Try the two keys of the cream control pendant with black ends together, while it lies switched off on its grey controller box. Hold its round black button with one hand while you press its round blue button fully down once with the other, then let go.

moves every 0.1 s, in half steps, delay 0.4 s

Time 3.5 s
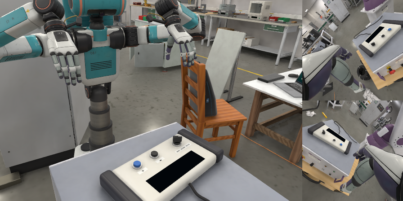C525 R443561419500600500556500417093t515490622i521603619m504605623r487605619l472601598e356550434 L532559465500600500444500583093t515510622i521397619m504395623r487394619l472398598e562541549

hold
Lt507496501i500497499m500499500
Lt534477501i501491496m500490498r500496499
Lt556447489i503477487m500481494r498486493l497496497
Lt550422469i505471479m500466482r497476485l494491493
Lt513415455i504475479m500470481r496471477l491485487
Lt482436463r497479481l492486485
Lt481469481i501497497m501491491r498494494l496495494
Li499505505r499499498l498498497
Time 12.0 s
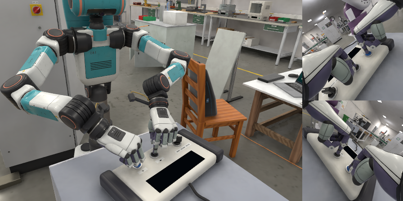C525 R498611377529595508590475465000t522545580i518549619m506536587r491531578l480532571e396580427 L512611390491595471469525592000t521455580i518450619m506464587r491469578l481468571e538573504

R490434502i500499500 L500510503
R485430502i500499500 L502488504i500503499
R480432501 L502458507i500503499e509472503
R473434502 L501422514i500503499e517454508
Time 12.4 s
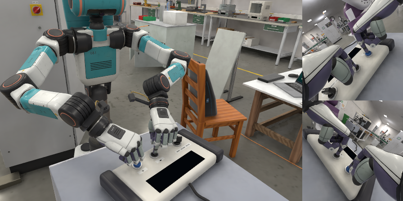C525 R497606377528596508590476465000t522545580i518551619m506536587r491531578l480532571e395577426 L512611390491595471469525592000t521455580i518450619m506464587r491469578l481468571e538573504

R466436504 L498402526i500499501e522448512
R465446506 L496400540i500498501
R466454504 L496408548
R472468504 L497430547
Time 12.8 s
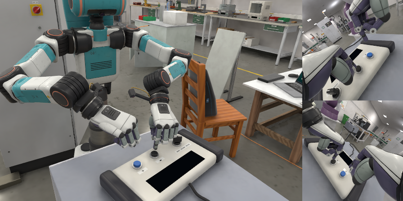C525 R494593377528596508590476464000t522545580i518550619m506536587r491531578l480532571e393572425 L512605391491596472468524592000t521455580i518453618m506464587r491469578l481468571e539571504

R482478502 L498452537
R492490500 L499478521
R497498500
hold
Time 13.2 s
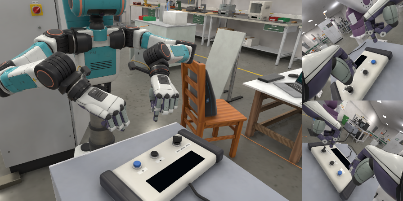C525 R486582378528596508590476464000t522545580i518550619m506536587r491531578l480532571e387568424 L512585400491596472468524592000t521455580i518451619m506464587r491469578l481468571e544561508

hold
L499498501
hold
hold
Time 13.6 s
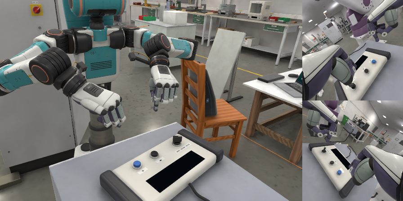C525 R485580378528596508590476465000t522545580i518550619m506536587r491531578l480532571e385567424 L512580404491596472468524592000t521455580i518451619m506464587r491469578l481468571e547558511

hold
hold
hold
hold
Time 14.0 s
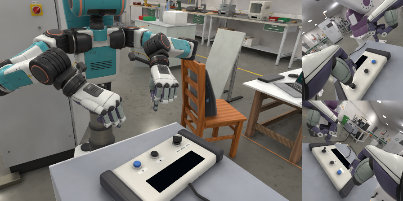C525 R485580378528596508590476465000t522545580i518550619m506536587r491531578l480532571e385567424 L511580404491596472469523592000t521455580i518451619m506464587r491469578l481468571e547558511

hold
hold
hold
hold
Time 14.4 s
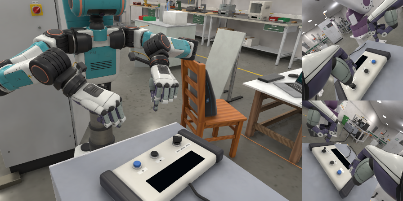C525 R485580378528596508590476465000t522545580i518550619m506536587r491531578l480532571e385567424 L511580404491596472469523592000t521455580i518451619m506464587r491469578l481468571e547558511

done
